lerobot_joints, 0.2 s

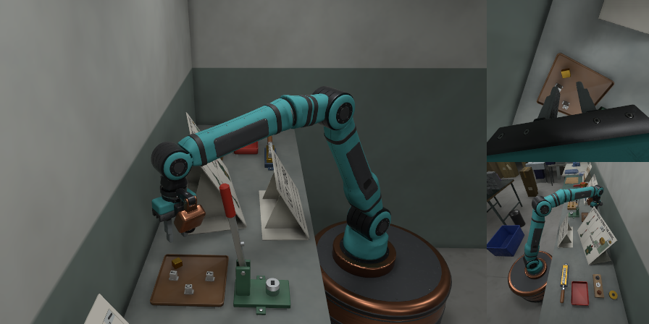R joints -32 23 75 1 80 -95, 766 444 112, 2 3 -100, -80 -60 -3, 33. Base. Camera 599 1356 795, -2 -89 -45, -100 3 -1
{"j1.pos": -31.9, "j2.pos": 22.7, "j3.pos": 75.1, "j4.pos": 1.1, "j5.pos": 80.0, "j6.pos": -94.9, "grip.pos": 30, "forward.pos": 0.0, "left.pos": 0.0, "turn_left.pos": 0.0}

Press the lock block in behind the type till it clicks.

{"j1.pos": -32.3, "j2.pos": 24.6, "j3.pos": 76.9, "j4.pos": -0.2, "j5.pos": 77.9, "j6.pos": -93.9, "grip.pos": 30, "forward.pos": 0.0, "left.pos": 0.1, "turn_left.pos": 0.0}
